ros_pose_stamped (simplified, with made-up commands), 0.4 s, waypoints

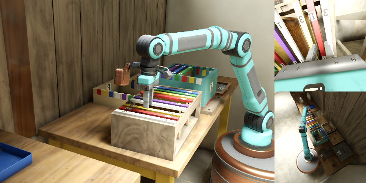R 714 617 191, 0 0 -100, 32 95 0, 27. Camera 674 1708 609, 7 -94 -32, -100 -9 3
pose: {position: {x: 0.7137, y: 0.6171, z: 0.1913}, orientation: {x: -0.164, y: -0.986, z: -0.001, w: 0.001}}
gripper: {position: 0.0274}

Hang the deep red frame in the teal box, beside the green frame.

pose: {position: {x: 0.7136, y: 0.6159, z: 0.1544}, orientation: {x: -0.164, y: -0.986, z: -0.001, w: 0.001}}
